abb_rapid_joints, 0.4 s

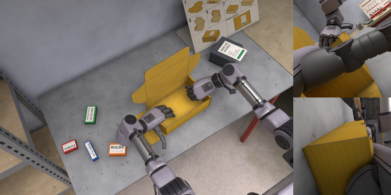R joints 15 -1 83 52 -75 -118, 560 -100 17, 60 25 -76, -24 96 13, 53, tips 12 -35 109, 20 34 89, 5 31 95, -10 29 94, -29 51 107. L joints 23 0 64 67 -83 -89, 516 65 -4, 6 -49 -87, -11 86 -49, 81, tips 118 7 27, 24 -91 126, 5 -88 126, -14 -84 122, -37 -92 108. Torso joints 519. Base. Camera 115 309 1028, 46 -20 -86, -52 -85 -8
T_ROB_R: MoveAbsJ [15.3,-1.5,82.8,52.0,-75.2,-118.4], vmax, fine, tool0;
T_ROB_R: g_MoveTo 52.6;
T_ROB_R: Set_thumb [12.3,-35.4,109.4];
T_ROB_R: Set_index [20.1,33.5,89.1];
T_ROB_R: Set_middle [5.0,30.8,95.1];
T_ROB_R: Set_ring [-9.7,28.9,94.2];
T_ROB_R: Set_little [-29.0,51.3,107.4];
T_ROB_L: MoveAbsJ [23.0,0.3,64.1,66.9,-82.6,-89.5], vmax, fine, tool0;
T_ROB_L: g_MoveTo 81.3;
T_ROB_L: Set_thumb [117.7,6.9,27.3];
T_ROB_L: Set_index [24.5,-90.6,125.5];
T_ROB_L: Set_middle [5.0,-88.2,125.6];
T_ROB_L: Set_ring [-14.1,-84.3,121.7];
T_ROB_L: Set_little [-37.4,-91.5,108.2];
Set_torso [519.4];
Set_base [0.0,0.0,0.0];

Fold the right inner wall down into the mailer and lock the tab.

T_ROB_R: MoveAbsJ [14.4,-0.8,83.2,53.2,-74.2,-119.5], vmax, fine, tool0;
T_ROB_R: g_MoveTo 47.5;
T_ROB_R: Set_thumb [12.3,-26.0,117.0];
T_ROB_R: Set_index [20.2,39.5,100.3];
T_ROB_R: Set_middle [5.0,40.2,108.9];
T_ROB_R: Set_ring [-10.5,39.1,107.2];
T_ROB_R: Set_little [-29.1,51.8,107.9];
T_ROB_L: MoveAbsJ [22.8,0.4,61.5,68.3,-82.1,-91.4], vmax, fine, tool0;
T_ROB_L: g_MoveTo 79.0;
T_ROB_L: Set_thumb [117.7,7.3,27.0];
T_ROB_L: Set_index [24.8,-90.5,125.6];
T_ROB_L: Set_middle [5.0,-84.6,125.9];
T_ROB_L: Set_ring [-13.8,-84.0,121.7];
T_ROB_L: Set_little [-38.0,-92.0,108.0];
Set_torso [518.1];
